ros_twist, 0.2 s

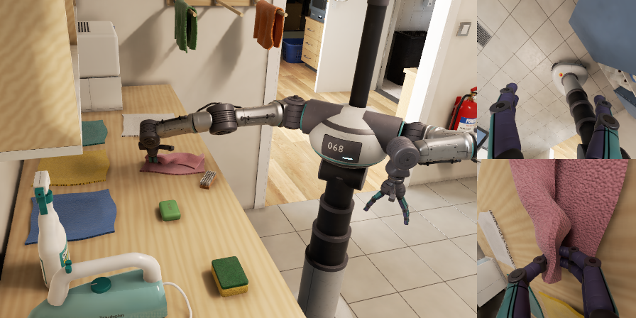R 209 -589 38, -50 -29 -81, 71 39 -58, 4, tips 0 -10 96, 8 5 94, -8 5 95. L 276 170 130, 0 0 -100, 0 -100 0, 83, tips 0 50 96, 8 -49 97, -8 -49 97. Camera 1260 206 740, -80 -37 -47, -45 89 6

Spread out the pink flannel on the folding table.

right_twist: {linear: {x: 0.000, y: 0.000, z: 0.000}, angular: {x: 0.00, y: 0.00, z: 0.00}}
right_gripper: {position: 0.000}
right_thumb: {thumb_x: 0.000, thumb_y: -0.102, thumb_z: 0.091}
right_index: {index_x: 0.000, index_y: 0.097, index_z: 0.061}
right_middle: {middle_x: 0.000, middle_y: 0.099, middle_z: 0.063}
left_twist: {linear: {x: 0.000, y: 0.000, z: 0.000}, angular: {x: 0.00, y: 0.00, z: 0.00}}
left_gripper: {position: 0.083}
left_thumb: {thumb_x: 0.000, thumb_y: 0.000, thumb_z: 0.000}
left_index: {index_x: 0.000, index_y: 0.000, index_z: 0.000}
left_middle: {middle_x: 0.000, middle_y: 0.000, middle_z: 0.000}
